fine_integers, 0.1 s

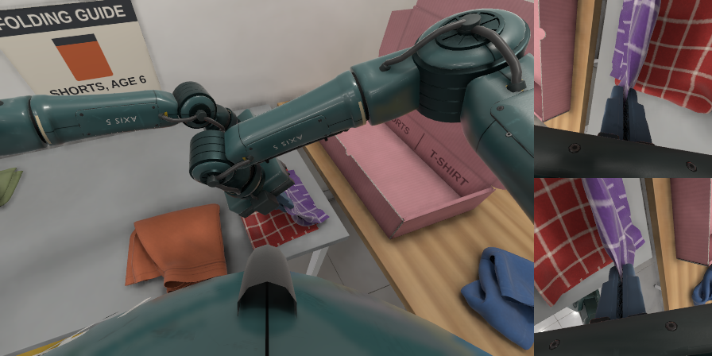R 397 -37 886, 18 -54 -82, 26 -78 57, 3. L 513 8 894, 19 -54 -82, -27 77 -57, 3. Base. Head 0 50. Camera 106 0 1313, 64 0 -76, 0 -100 0
39677,-3682,88568,25043,4094,1324,259,51328,834,89394,-4859,28596,-9009,286,0,0,0,2,8710

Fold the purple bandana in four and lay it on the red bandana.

39139,-2247,87151,24894,4078,1376,325,50855,2340,87819,-4815,28492,-9183,336,3,7,0,4,8710
